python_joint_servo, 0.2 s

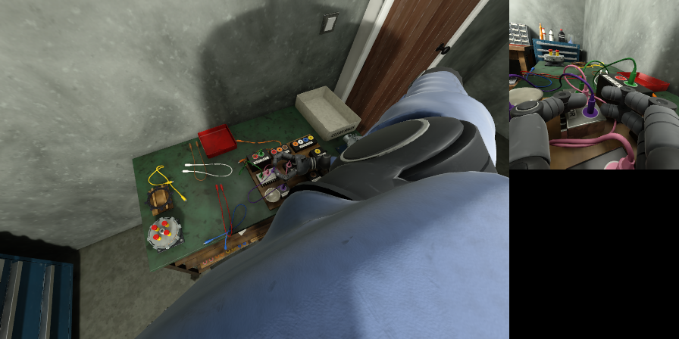R joints 34 74 -115 91 59 41 152, 457 -465 900, 58 80 -11, 81 -58 6, 20, tips 0 -22 158, 15 20 160, -15 20 160. Torso joints 942. Base. Head -39 58. Camera 106 -55 1742, 41 -33 -85, -63 -77 0
arm.servo_j([0.586, 1.296, -2.013, 1.581, 1.035, 0.717, 2.648])
arm.gripper.move(0.020)
arm.move_thumb(0.000, -0.022, 0.158)
arm.move_index(0.015, 0.020, 0.160)
arm.move_middle(-0.015, 0.020, 0.160)
torso.move(0.942)
base.move(0.000, 0.000, 0.000)
head.move(-0.688, 1.012)

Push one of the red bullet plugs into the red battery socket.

arm.servo_j([0.623, 1.350, -2.044, 1.633, 1.023, 0.730, 2.638])
arm.gripper.move(0.022)
arm.move_thumb(0.000, -0.023, 0.158)
arm.move_index(0.015, 0.021, 0.160)
arm.move_middle(-0.015, 0.021, 0.160)
head.move(-0.686, 1.012)
